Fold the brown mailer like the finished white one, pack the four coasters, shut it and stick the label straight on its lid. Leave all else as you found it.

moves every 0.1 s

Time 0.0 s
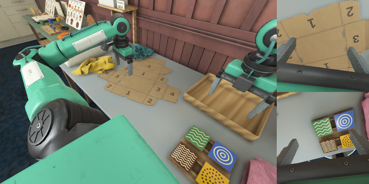C544 R572576319499600500560500420110e621534241 L480593394500600501440499580110e397564359 E553544

R500499499 L500499499
E491502
E467506
E434512
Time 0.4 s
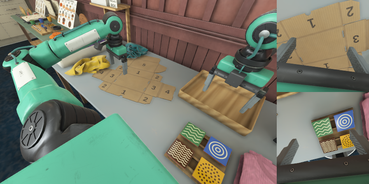C544 R566576324499600499566500425110e620534250 L468593392500600500434500575110e388564351 E548545

E401518
E378522
R500499498 E368524
E374523
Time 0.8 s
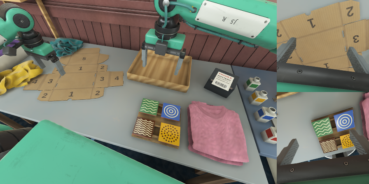C550 R511575347500600499595500468110e595533310 L393591357500600500405500532110e344563282 E518551

E395519
E428513
hold
hold
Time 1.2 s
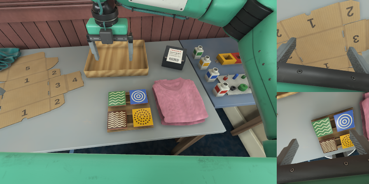C553 R477574346500600499600500499110e568532337 L361590320500600500400500501110e337562233 E501554

hold
hold
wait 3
R501497499 L501496499
R501491499e499493500 L501490499e500491501
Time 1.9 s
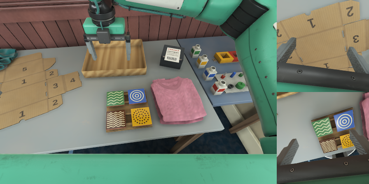C553 R476573346500600499600500500110e567532337 L360590318500600500400500500110e337562232 E500554

R501483499e499484500 L501482499e500483501
R501476498e498479500 L501476498e500479501
R501475498e498479500 L501474498e500478502
R501477499e498480500 L501477499e500478502
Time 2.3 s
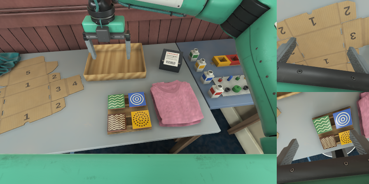C553 R475572346500600499600500500110e567531337 L360588318500600500400500500110e337562232 E500554

R501479500e499481500 L501479500e500479502
R501480499e499481500 L501480499e500480501
R501484499e499483501 L501483499e500481500
R501491499e499489501 L501491499e500485499
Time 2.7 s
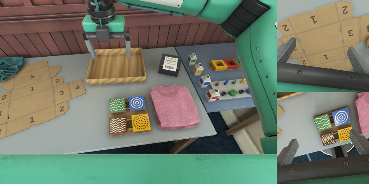C553 R475573346500600499600500500110e567531337 L360589318500600500400500500110e337562232 E500554

L501497499
hold
hold
hold
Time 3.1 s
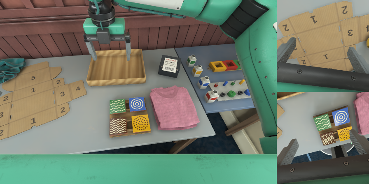C553 R475574346500600499600500500110e567532337 L360590318500600500400500500110e338562231 E500554

hold
L501498499 B498503501
B494508502
B489516503
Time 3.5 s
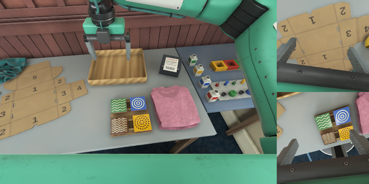C553 R475574346500600499600500500110e567531337 L360590318499600500400499500110e337562231 E500554

B484524505
B480531507
B476537508
B471543509
